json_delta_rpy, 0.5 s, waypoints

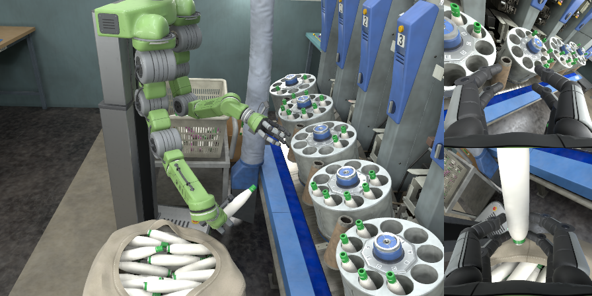R 333 -322 682, 13 67 -73, 75 -55 -37, 32, tips 18 -24 145, 18 24 145, -18 22 145, -18 -20 144. L 530 -84 912, 87 -40 -30, -30 -89 34, 53, tips 18 35 147, 18 -35 146, -18 -35 146, -18 34 146. Base. Camera 464 -1323 1566, -12 86 -50, 99 15 3

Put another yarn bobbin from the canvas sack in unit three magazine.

{"right": {"position": {"x": 77.8, "y": 95.2, "z": 17.6}, "rotation": {"roll": 13.4, "pitch": -11.5, "yaw": 8.1}, "grip": 0.14, "thumb": {"thumb_x": 0.0, "thumb_y": 16.3, "thumb_z": -5.5}, "index": {"index_x": 0.0, "index_y": -24.5, "index_z": -8.1}, "middle": {"middle_x": 0.0, "middle_y": -18.0, "middle_z": -6.0}, "ring": {"ring_x": 0.0, "ring_y": 19.0, "ring_z": -7.3}}, "left": {"position": {"x": -65.3, "y": -30.1, "z": -43.1}, "rotation": {"roll": -0.1, "pitch": 15.2, "yaw": -2.4}, "thumb": {"thumb_x": 0.0, "thumb_y": -0.4, "thumb_z": 0.0}, "index": {"index_x": 0.0, "index_y": -0.3, "index_z": 0.0}, "middle": {"middle_x": 0.0, "middle_y": -0.3, "middle_z": 0.0}, "ring": {"ring_x": 0.0, "ring_y": 0.2, "ring_z": 0.0}}}
